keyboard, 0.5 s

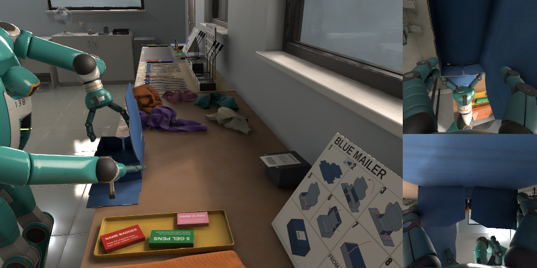R -291 545 989, -11 50 86, -98 8 -18, 126, tips 0 -94 132, 12 87 138, -12 87 138. L -313 421 1060, 29 95 -8, 95 -27 18, 116, tips 0 67 145, 12 -66 147, -12 -66 147. Base. Camera 576, 0 38 93, 100 0 0

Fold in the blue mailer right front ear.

R> a8 w1 thumb 0 2 1 index 0 -5 1 middle 0 -5 2 L> d24 w10 e1 l3 x1
